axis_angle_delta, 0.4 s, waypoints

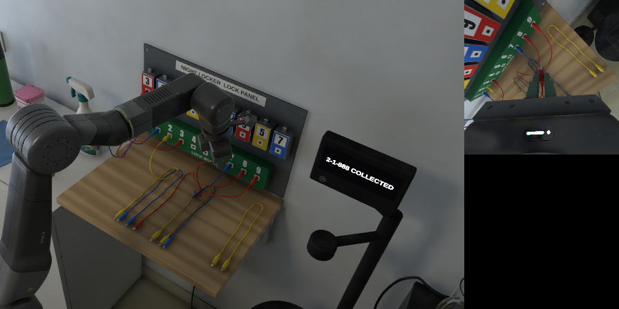R 474 -402 1063, 26 -12 -96, -89 -41 -19, 10. Base. Camera -433 -445 1858, 76 1 -65, 12 -99 12

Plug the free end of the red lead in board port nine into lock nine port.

position: 6.8 -2.3 1.5; rotation: -0.47 -0.15 0.87 41.9; gripper: 0.0
